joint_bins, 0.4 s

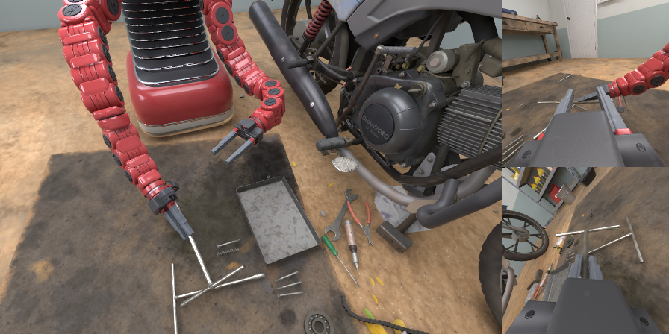R joints 33 25 -16 -11 -33 12 64, 807 -121 135, 86 36 -36, -4 -66 -75, 13. L joints 4 9 9 18 97 -24 -79, 686 28 287, 50 -86 -9, -87 -50 0, 45. Torso joints 23. Camera 1141 -82 794, -59 26 -77, 35 93 4

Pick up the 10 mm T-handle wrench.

127 124 132 130 123 129 124 0 128 128 128 128 128 128 128 143 128
